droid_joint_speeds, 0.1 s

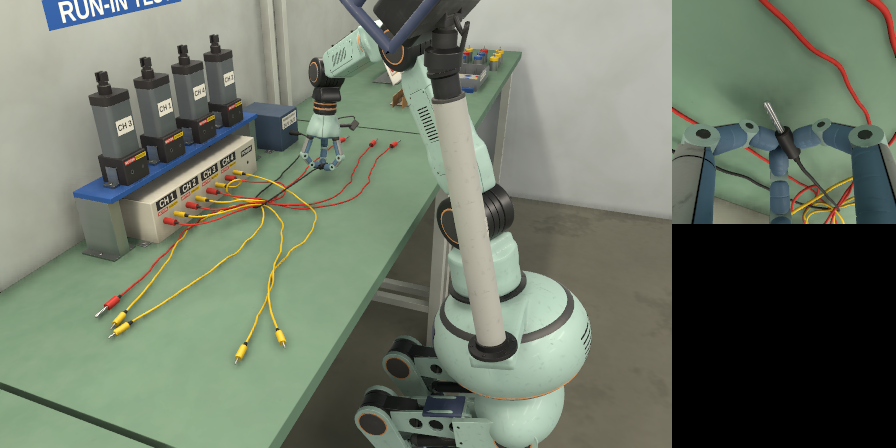R joints 32 9 97 17 67 -149, 428 -193 30, 3 15 -99, -35 93 13, 11, tips 0 -14 129, 14 9 132, -10 0 129. Torso joints 30. Base. Camera -189 1077 631, 36 -80 -48, -92 -40 -3

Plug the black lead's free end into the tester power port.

[0.07, 0.22, -0.10, 0.00, -0.12, -0.32, 1.00, 0.000, 0.000, 0.000, 0.000, 0.000, 0.000, 0.000, 0.000, 0.000, 0.000, 0.000, 0.000, 0.00]
